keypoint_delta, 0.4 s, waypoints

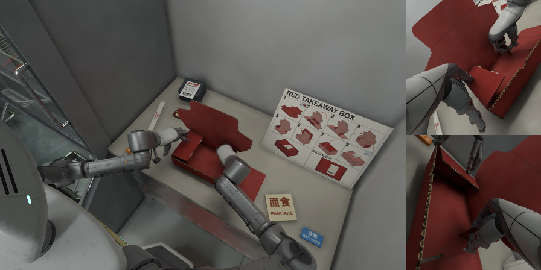R 81 994 560, 15 95 26, -42 -18 89, 0, tips 17 33 121, 21 47 120, 7 50 66, -11 47 60. L -137 945 602, 9 98 17, -76 18 -62, 100, tips 9 7 133, 25 -110 136, 7 -109 135, -11 -109 131. Base. Camera 1827, -2 82 58, 100 2 0

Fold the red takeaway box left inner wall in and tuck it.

R498514498498500500498500500t502524491i504482486m500499501r500499500 L511502526530494490484508473t502490500i500515500m499517500r500517500 B500500500
